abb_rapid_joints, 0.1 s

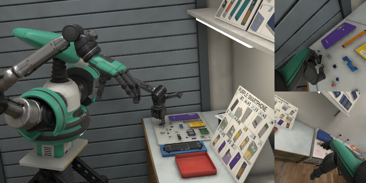R joints 20 118 20 94 -65 83 -167, 414 -413 1301, 0 0 -100, 100 0 0, 96, tips 15 -12 123, 21 106 124, 4 106 125, -13 107 122, -28 104 102. L joints 84 95 -97 116 55 -97 133, 330 526 872, 1 0 -100, 30 -95 0, 9, tips 18 -30 106, 18 -64 108, 6 -44 74, -10 -40 66, -21 -39 59. Torso joints 256. Base. Camera 797 -1554 1650, -26 93 -27, 96 25 -9
T_ROB_R: MoveAbsJ [20.0,117.6,20.4,94.0,-65.0,83.4,-167.0], vmax, fine, tool0;
T_ROB_R: g_MoveTo 96.0;
T_ROB_R: Set_thumb [14.9,-12.0,123.1];
T_ROB_R: Set_index [21.1,105.6,124.2];
T_ROB_R: Set_middle [3.9,106.3,125.3];
T_ROB_R: Set_ring [-12.5,106.7,121.6];
T_ROB_R: Set_little [-28.1,104.4,102.2];
T_ROB_L: MoveAbsJ [84.4,94.7,-97.1,116.2,54.5,-97.0,133.1], vmax, fine, tool0;
T_ROB_L: g_MoveTo 9.2;
T_ROB_L: Set_thumb [17.8,-29.7,106.5];
T_ROB_L: Set_index [17.8,-64.0,107.8];
T_ROB_L: Set_middle [6.1,-43.7,73.9];
T_ROB_L: Set_ring [-9.8,-40.4,66.1];
T_ROB_L: Set_little [-21.1,-39.4,59.2];
Set_torso [255.8];
Set_base [0.0,0.0,0.0];

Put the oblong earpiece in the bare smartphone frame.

T_ROB_L: MoveAbsJ [83.3,94.1,-97.9,115.5,54.2,-95.7,134.6], vmax, fine, tool0;
T_ROB_L: g_MoveTo 9.7;
T_ROB_L: Set_thumb [17.9,-28.7,106.4];
T_ROB_L: Set_index [17.5,-63.6,108.0];
T_ROB_L: Set_middle [6.1,-43.8,73.9];
T_ROB_L: Set_ring [-9.9,-40.4,66.4];
T_ROB_L: Set_little [-20.9,-39.4,59.2];
